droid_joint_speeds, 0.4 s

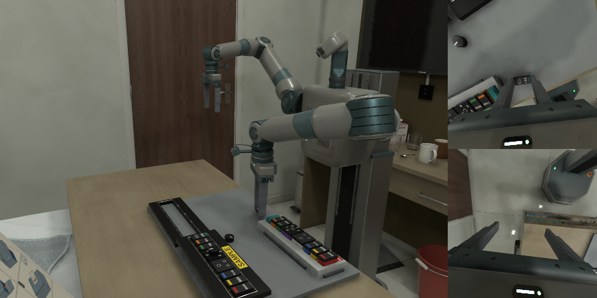R joints 11 124 -3 117 124 -83 20, 384 -502 255, 0 0 -100, 0 100 0, 128. L joints 109 42 -114 124 -84 73 62, 494 194 40, 0 -1 -100, -28 -96 1, 45. Torso joints 582. Base. Camera 1018 1086 545, -39 -88 -28, -92 40 1

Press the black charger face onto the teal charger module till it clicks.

[-0.01, 0.00, 0.01, 0.00, 0.00, 0.00, 0.00, 0.00, 0.13, 0.20, 0.10, -0.01, 0.18, 0.19, -1.34, 0.76, -0.001, 0.000, 0.000, 0.000]
